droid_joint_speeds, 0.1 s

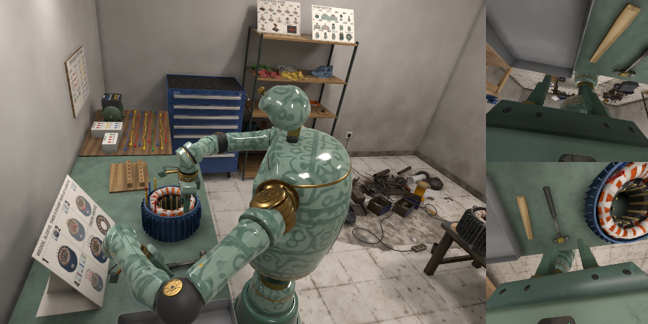R joints 77 4 -75 101 122 -133 108, 374 47 1060, 4 2 -100, 54 -84 0, 40. L joints 67 67 -79 105 150 -123 104, 302 325 990, -57 -21 -80, 39 -92 -3, 60. Torso joints 400. Base. Camera 18 885 1772, 17 -86 -49, -96 -25 11

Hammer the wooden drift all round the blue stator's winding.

[-0.05, 0.76, 0.17, 0.50, 0.20, -0.08, -0.22, 0.64, -0.03, -0.01, 0.00, -0.02, -0.03, 0.02, -0.03, 0.46, 0.009, 0.000, 0.000, 0.00]
